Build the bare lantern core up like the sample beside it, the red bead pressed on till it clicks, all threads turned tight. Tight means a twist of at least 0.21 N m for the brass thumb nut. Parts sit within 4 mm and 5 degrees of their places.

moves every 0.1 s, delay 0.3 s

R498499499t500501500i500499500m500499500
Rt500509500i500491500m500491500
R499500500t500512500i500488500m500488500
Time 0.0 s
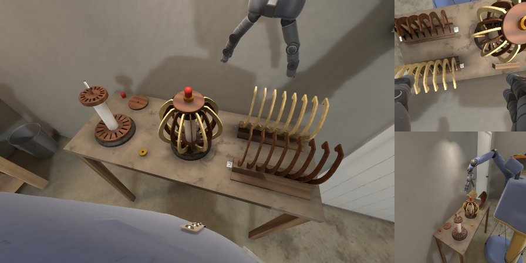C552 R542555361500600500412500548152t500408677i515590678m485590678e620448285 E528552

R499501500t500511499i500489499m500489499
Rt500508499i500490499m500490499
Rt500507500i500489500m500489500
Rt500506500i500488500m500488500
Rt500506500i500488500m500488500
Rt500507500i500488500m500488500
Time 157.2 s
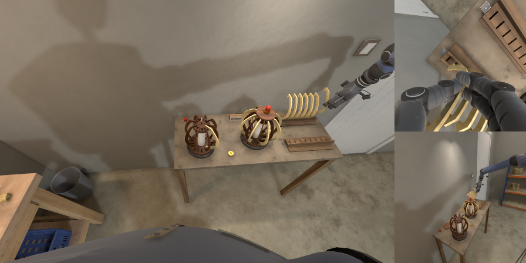C553 R690662429486596523430507429000t500493674i515502674m485509678e673541307 E508553

hold
hold
hold
hold
R499498498
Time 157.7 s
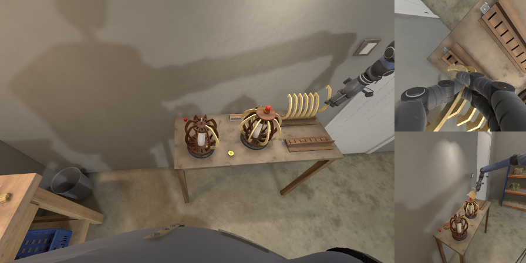C553 R690659429486596523430507429000t500493674i515502674m485509678e673539307 E508553

hold
R499497498t500523487m500475487
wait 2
R499497490t500521489i500487493m500477488
R499497480500499500500t500517491i500490495m500480490
R498497465500498500500t500515493i500492496m500482491e515498474
R495498455500496500500t500513494i500493497m500484492e520496464
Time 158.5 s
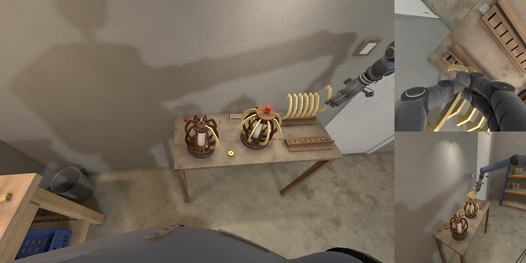C553 R690658428486596523430507429000t500493674i515502674m485509678e673539306 E508553

R488498449500493500500t500512495i500494497m500485493e521497459
R478498449500490501500t500511496i500495498e519499460
R466500451499487501500t500510496e515500465
R457498455499485501500i500496498e511499471
R450498459499483500500e508499477
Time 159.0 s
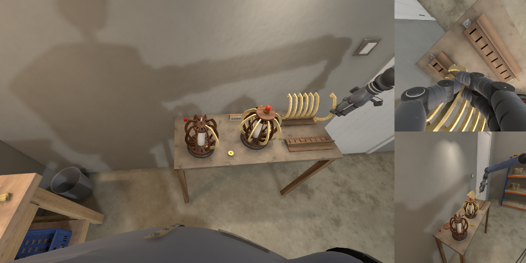C553 R687658408485596522436508423000t500492675i515502675m485509678e682536289 E508553

R447497462499482500500t500509496m500486494e507501480
R445498464499482501500e505509485
R445499465499481501500i500496498m500486493e504509488
R445499466499481501500
R444498468499480501500
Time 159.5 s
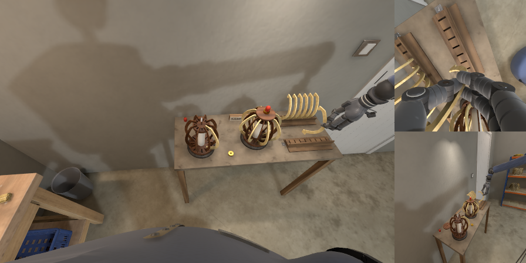C553 R664659386481597517460508409000t500492675i515503675m485509678e689535271 E508553

R442498470499480501500
R440499471498480500500
R439499475498480500500e496496517
R438498481499480500500e492493526
R437497488499481501500e490494532
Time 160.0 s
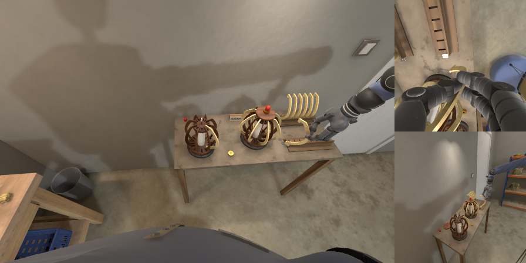C553 R635658370476597509493507401000t500492675i515503675m485509678e691538266 E508553

R435496495499482501500e485496541
R435496503499484500500e481493549
R435494511500485500500e474493555
R437492518500487501500e470492556
R440492522500488501500e467494555
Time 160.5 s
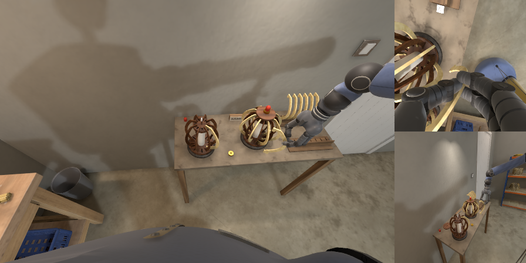C553 R603658363476597499526506404000t500492675i515503675m485509678e686534281 E508553

R442490527500488500500e463493556
R443492529500488500500e461495554
R444493532500488500500e458496552
R444495533501488500500e453496551
R444503529500486500500e451500549
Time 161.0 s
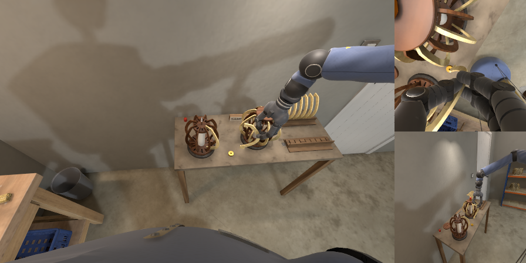C553 R573655374477597493548505412000t500492675i515503675m485509678e670530311 E508553

R444509526501484501500e449505546
R449514519501484501500e451509540
R456516513501486500500e459510532
R468514506501491500500t500508497m500485493e469510522
R479510502501495500500
